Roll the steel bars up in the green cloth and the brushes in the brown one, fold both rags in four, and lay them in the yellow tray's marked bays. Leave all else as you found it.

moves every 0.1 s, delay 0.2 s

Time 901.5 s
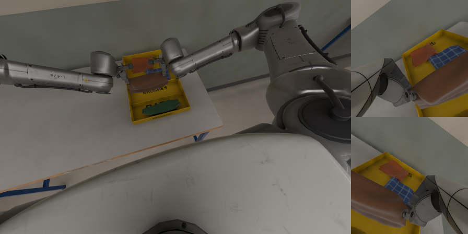C565 R483627384493600498476500597000t517539634i518554635m507549568r489546560e579553353 L433627369506600502534500406000t517459635i518446635m507452568r489453560e374538293

R508507516t506543477e501499500 L508506516t507455475
R508507516t506543477e500501500 L507507515t507455475
R507508514t506543477e501506499 L506509514t507455475
R505511511t506543477e500508499 L505511511t507455475
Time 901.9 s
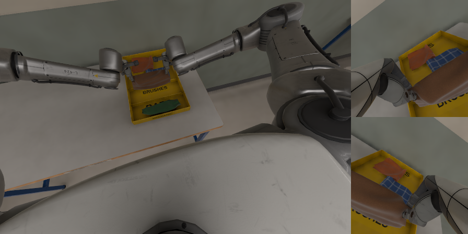C565 R486630391493600498476500597000t517539634i518554635m507549568r489546560e580553352 L436630376506600502534500406000t517459635i518446635m507452568r489453560e380540298

R503514508t506543477 L503513508t507455475
R501514506t506543477 L501514505t507455475
R500511503t506543477 L500512503t507455475
R500508501t506543477 L500509501t507455475e506507505
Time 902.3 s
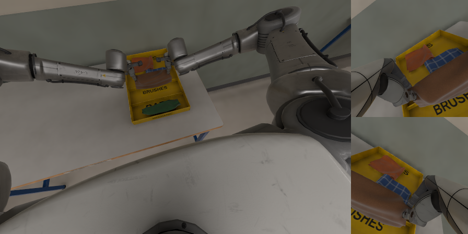C565 R488636396493600498476500597000t517539634i518554635m507549568r489546560e580557352 L437635380506600502534500406000t517459635i518446635m507452568r489453560e383545301

R500504499t506543477 L500503500t507455475
Rt506543477 Lt507455475
R500498499t506543477 L500498499t507455475
Rt506543477 Lt507455475
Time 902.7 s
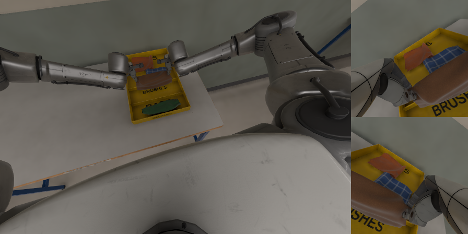C565 R488638396493600498476500597000t517539634i518554635m507549568r489546560e580558351 L437637381506600502534500406000t517459635i518446635m507452568r489453560e384546301

Rt506543477 Lt507455475
Rt506543477 Lt507455475
R499499498t506543477 L499499499t507455475
Rt506543477 L498498498t507455475
R499498498t506543477 Lt507455475
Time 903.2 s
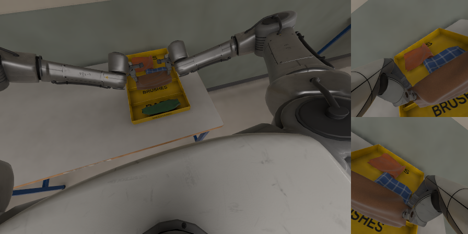C565 R488638397493600498476500597000t517539634i518554635m507549568r489546560e580558351 L437637381506600503534500406000t517459635i518446635m507452568r489453560e384546301

Rt506543477 Lt507455475
Rt506543477 L500499499t507455475
R500499499t506543477 Lt507455475
Rt506543477 Lt507455475
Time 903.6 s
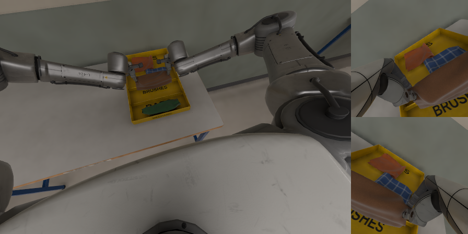C565 R488637396493600498476500597000t517539634i518554635m507549568r489546560e580558352 L437637381506600503534500406000t517459635i518446635m507452568r489453560e384546301

Rt506543477 Lt507455475
Rt506543477 Lt507455475
Rt506543477 Lt507455475
R500501498t506543477 L500501498t507455475
R500502497t506543477 L500502497t507455475
R501504497t506543477 L501505497t507455475
R501506496t506543477 L501506496t507455475
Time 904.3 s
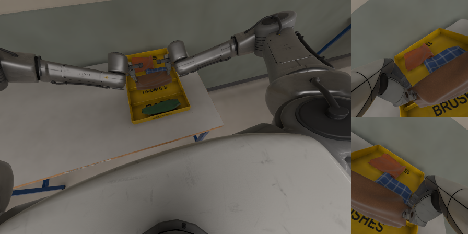C565 R488638396493600498476500597000t517539634i518554635m507549568r489546560e580559352 L437638381506600503534500406000t517459635i518446635m507452568r489453560e384546301

R501508495t506543477 L501507495t507455475
R501508494t506543477 L501507494t507455475
R502507494t506543477e499504499 L501508494t507455475
R502506493t506543477e499503499 L502507493t507455475
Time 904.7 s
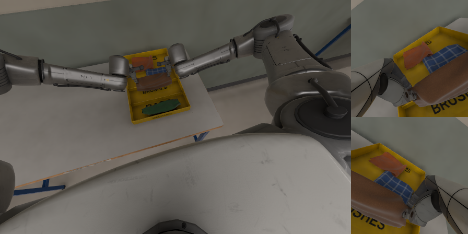C565 R488641395493600498476500597000t517539634i518554635m507549568r489546560e580561351 L437641380506600503534500406000t517459635i518446635m507452568r489453560e383549301

R502506493t506543477e499504499 L502506492t507455475
R502507492t506543477 L502507491t507455475
R502506492t506543477 L502507492t507455475
R502506492t506543477 L502506493t507455475
